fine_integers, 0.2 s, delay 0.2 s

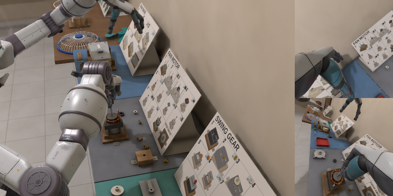R 641 21 166, -4 10 -99, 49 87 7, 0, tips 21 47 153, 24 69 155, 9 55 79. L 710 397 321, 0 0 -100, -100 0 0, 119, tips 22 14 152, 30 -130 154, 6 -130 154. Camera 737 -1275 1004, 3 84 -54, 100 -5 -2
64136,2067,16602,-7753,-29722,-1356,0,2078,4718,15305,2444,6915,15482,867,5536,7879,70953,39739,32072,22213,-22207,-1,11900,2152,1369,15189,2991,-12965,15358,581,-13015,15447

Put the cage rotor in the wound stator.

64117,2076,15953,-7754,-29725,-1359,15,2511,6366,14769,2707,5275,14874,865,5539,7872,70920,39731,32098,22215,-22207,2,11900,2152,1369,15189,2991,-12965,15358,581,-13015,15447
